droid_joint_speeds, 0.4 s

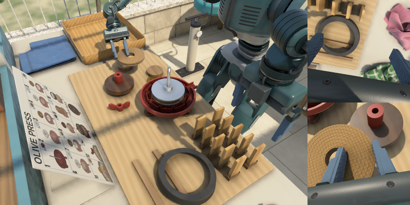R joints 73 72 -92 90 -43 56 -86, 462 -296 127, 14 73 -66, 98 -18 1, 43. L joints -20 127 20 108 122 -77 27, 403 356 305, 0 0 -100, 0 100 0, 110. Torso joints 422. Base. Camera 768 524 694, -35 -61 -71, -86 51 -1

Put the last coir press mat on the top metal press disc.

[0.42, -0.08, -0.11, 0.55, -0.31, -0.23, 0.80, 0.70, 0.01, 0.00, 0.00, -0.01, 0.01, -0.01, 0.00, 0.00, -0.004, 0.000, 0.000, 0.000]
